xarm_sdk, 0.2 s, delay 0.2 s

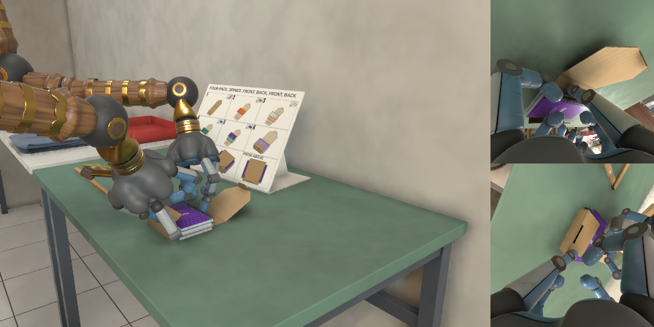R 560 -14 849, 22 55 -81, 84 31 44, 12, tips 0 2 178, 34 0 132, 0 34 132, -34 0 132. L 623 110 820, 17 -35 -92, 87 50 -4, 15, tips 0 0 179, 34 0 132, 0 -34 132, -34 0 132. Base. Camera 705 -793 1184, 2 96 -27, 100 -3 -1
right.set_servo_cartesian([559.8, -13.5, 849.5, 151.6, -23.2, 122.3])
right.set_gripper_position(54)
right.move_thumb(0.0, 2.4, 177.9)
right.move_index(34.2, 0.1, 132.2)
right.move_middle(0.2, 34.4, 132.2)
right.move_ring(-34.5, 0.1, 131.9)
left.set_servo_cartesian([623.0, 109.7, 820.2, -177.8, 22.8, 120.8])
left.set_gripper_position(63)
left.move_thumb(0.0, 0.0, 178.6)
left.move_index(34.2, 0.3, 132.5)
left.move_middle(0.1, -34.2, 131.9)
left.move_ring(-34.0, -0.4, 132.2)
base.move(0.0, 0.0, 0.0)

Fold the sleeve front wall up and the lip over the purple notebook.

right.set_servo_cartesian([561.1, -14.2, 842.8, 151.6, -23.2, 123.3])
right.set_gripper_position(78)
right.move_thumb(0.0, -4.0, 180.4)
right.move_index(34.5, 0.1, 132.8)
right.move_middle(0.2, 34.6, 132.4)
right.move_ring(-34.1, 0.0, 132.4)
left.set_servo_cartesian([621.5, 109.1, 816.7, -177.6, 22.6, 120.8])
left.set_gripper_position(72)
left.move_thumb(0.0, 1.8, 179.6)
left.move_index(33.5, 0.1, 132.1)
left.move_middle(0.3, -34.1, 132.6)
left.move_ring(-34.4, -0.4, 132.7)
